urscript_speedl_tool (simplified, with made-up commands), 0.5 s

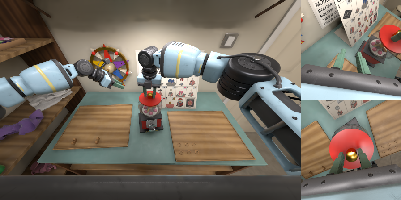R -3 366 416, 1 100 1, 98 -1 -20, 38. L -178 360 500, 61 70 36, 50 1 -87, 30. Base. Head 0 44. Camera 627, 0 70 72, 100 0 0

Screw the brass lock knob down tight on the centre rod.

right: speedl(in_tool([0.000, 0.001, -0.001, 0.00, -0.01, -1.91]), a=5)
right: rq_move(167)
left: speedl(in_tool([0.000, 0.000, 0.000, 0.00, 0.00, 0.00]), a=5)
left: rq_move(185)
set_base([0.000, 0.000, 0.000])
set_head([0.00, 0.00])
